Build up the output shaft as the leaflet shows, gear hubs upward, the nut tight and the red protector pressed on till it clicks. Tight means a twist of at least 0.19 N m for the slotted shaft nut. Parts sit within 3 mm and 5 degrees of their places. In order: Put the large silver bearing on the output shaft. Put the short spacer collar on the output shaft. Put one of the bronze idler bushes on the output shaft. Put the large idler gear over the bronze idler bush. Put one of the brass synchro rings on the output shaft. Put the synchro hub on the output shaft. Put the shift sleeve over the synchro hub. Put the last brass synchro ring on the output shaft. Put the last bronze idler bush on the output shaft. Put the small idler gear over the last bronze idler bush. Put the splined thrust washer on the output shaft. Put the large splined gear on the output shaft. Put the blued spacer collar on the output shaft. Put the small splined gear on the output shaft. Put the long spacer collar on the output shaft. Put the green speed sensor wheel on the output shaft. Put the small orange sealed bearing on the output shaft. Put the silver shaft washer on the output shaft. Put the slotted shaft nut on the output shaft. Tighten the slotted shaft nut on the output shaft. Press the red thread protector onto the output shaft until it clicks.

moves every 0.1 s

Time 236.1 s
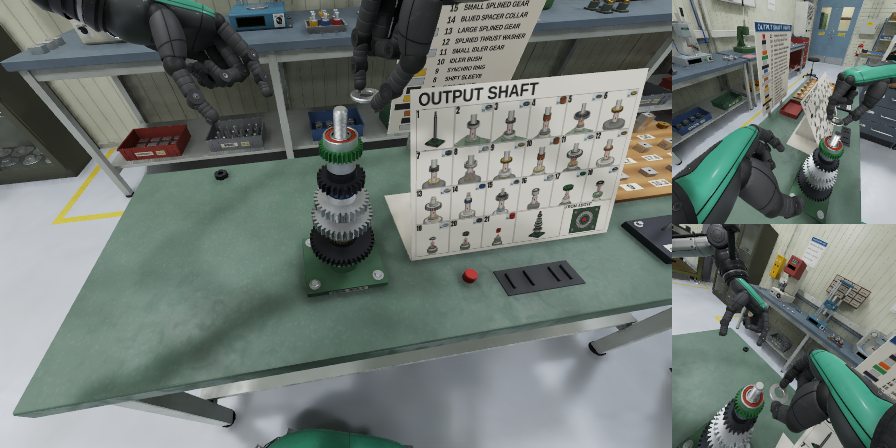C548 R508529322472595515452473583012t516528624i515565625m506545563r490543556l478542551e607522264 L470534330550579463441499419047t515496624i515411625m507456575r490460566l478461559e386540271

R500500499504500500500
hold
R500500499501500500500
hold
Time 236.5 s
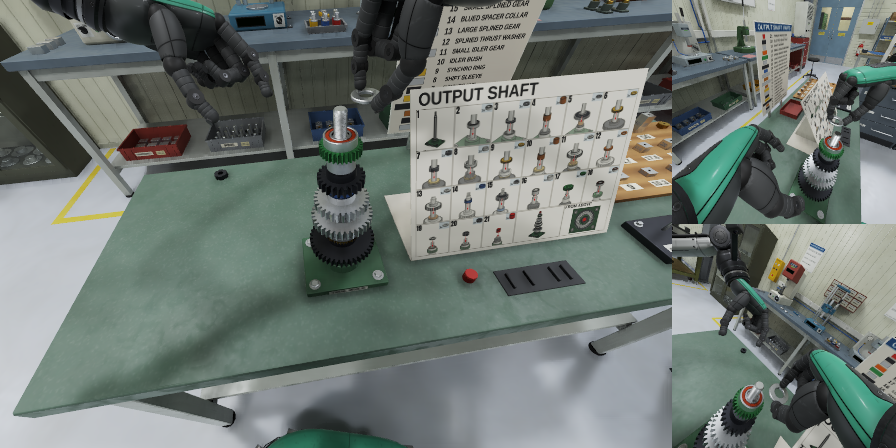C548 R509529322472594517452471583012t516528624i515565625m506545563r490543556l478542551e608522263 L470534330550579463441499419047t515496624i515411625m507456575r490460566l478461559e386540271

hold
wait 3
R495498497e496494502
R489498495499500499500
R484498492498500499500
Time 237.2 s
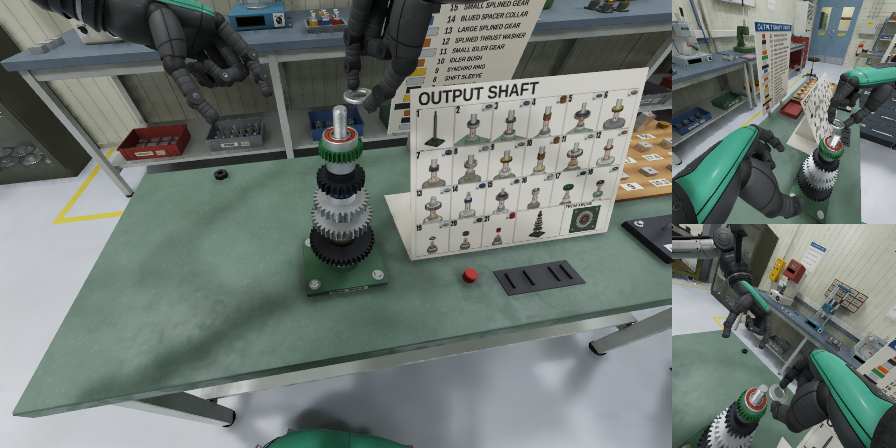C548 R506528321473595517452472583012t516528624i515565625m506545563r490543556l478542551e607521264 L470534330550579463441499419047t515496624i515411625m507456575r490460566l478461559e386540271

R483498492498500500500
R487502493t499515496i503483494
R493506496
R498508498
